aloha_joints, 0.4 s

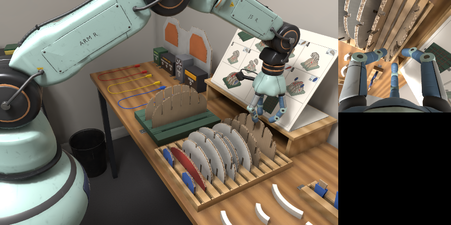R joints 9 50 63 2 61 -10, 623 -93 121, -1 1 -100, 100 1 -1, 38, tips 0 -28 146, 23 14 146, -23 14 146. Torso joints 291. Base. Camera 34 -594 587, 39 75 -53, 88 -47 -1
[0.149, 0.867, 1.096, 0.027, 1.072, -0.168, 0.27, 0.000, -0.028, 0.146, 0.023, 0.014, 0.146, -0.023, 0.014, 0.146, 0.291, 0.000, 0.000, 0.000]

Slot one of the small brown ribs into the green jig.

[0.148, 0.889, 1.116, 0.027, 1.016, -0.168, 0.19, 0.000, -0.021, 0.146, 0.017, 0.010, 0.147, -0.017, 0.010, 0.146, 0.291, 0.000, 0.000, 0.000]
